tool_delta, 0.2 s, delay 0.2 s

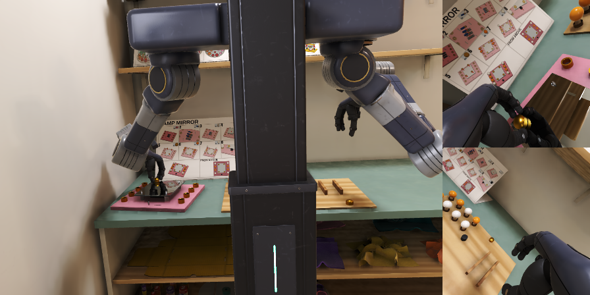R 420 206 1176, -3 99 14, -21 -14 97, 50, tips 15 14 124, 24 79 126, 6 79 125, -10 41 66, -22 39 60. L -298 401 1386, 0 100 2, -50 2 -87, 25, tips 15 -27 124, 24 -67 125, 6 -67 125, -10 -40 58, -22 -41 53. Base. Camera 460, -1 20 98, 100 6 0

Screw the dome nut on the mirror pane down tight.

R500500500500500500499t500500500i501500500r500500500l500500500 L500500500499499429501t500501500i500500500m500499500r500500506l500500504 B500500500
